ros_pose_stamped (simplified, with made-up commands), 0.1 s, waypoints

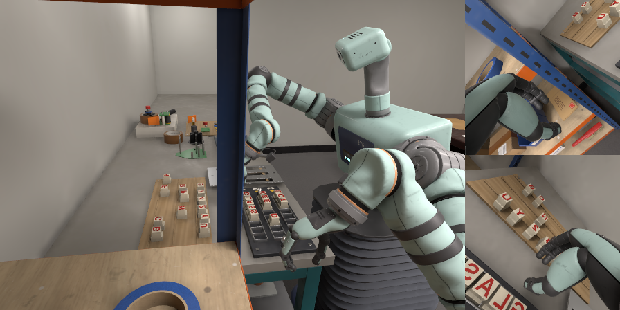R 520 -21 69, -2 1 -100, 100 1 -2, 34, tips 12 16 104, 17 63 105, 3 63 105. L 449 348 121, 0 0 -100, -100 0 0, 34, tips 13 -16 104, 18 -63 106, 4 -63 105. Base. Camera 637 689 470, -14 -92 -37, -99 15 2
right_pose: {position: {x: 0.5198, y: -0.0206, z: 0.0691}, orientation: {x: -0.705, y: -0.709, z: 0.003, w: 0.011}}
right_gripper: {position: 0.0338}
right_thumb: {thumb_x: 0.0123, thumb_y: 0.0162, thumb_z: 0.1044}
right_index: {index_x: 0.0175, index_y: 0.0625, index_z: 0.1054}
right_middle: {middle_x: 0.0030, middle_y: 0.0628, middle_z: 0.1053}
left_pose: {position: {x: 0.4491, y: 0.3482, z: 0.1208}, orientation: {x: 0.708, y: -0.706, z: 0.001, w: 0.002}}
left_gripper: {position: 0.0338}
left_thumb: {thumb_x: 0.0126, thumb_y: -0.0162, thumb_z: 0.1044}
left_index: {index_x: 0.0180, index_y: -0.0626, index_z: 0.1055}
left_middle: {middle_x: 0.0036, middle_y: -0.0626, middle_z: 0.1055}
base: {forward: 0.0000, left: 0.0000, turn_left: 0.000}

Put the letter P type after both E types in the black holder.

right_pose: {position: {x: 0.5833, y: -0.0436, z: 0.0689}, orientation: {x: -0.705, y: -0.709, z: -0.001, w: 0.009}}
right_gripper: {position: 0.0333}
right_thumb: {thumb_x: 0.0124, thumb_y: 0.0160, thumb_z: 0.1045}
right_index: {index_x: 0.0175, index_y: 0.0626, index_z: 0.1054}
right_middle: {middle_x: 0.0031, middle_y: 0.0629, middle_z: 0.1053}
left_pose: {position: {x: 0.4484, y: 0.3488, z: 0.1210}, orientation: {x: 0.707, y: -0.707, z: 0.001, w: 0.004}}
left_gripper: {position: 0.0332}
left_thumb: {thumb_x: 0.0127, thumb_y: -0.0158, thumb_z: 0.1045}
left_index: {index_x: 0.0179, index_y: -0.0623, index_z: 0.1055}
left_middle: {middle_x: 0.0036, middle_y: -0.0627, middle_z: 0.1054}
base: {forward: 0.0003, left: 0.0001, turn_left: 0.000}
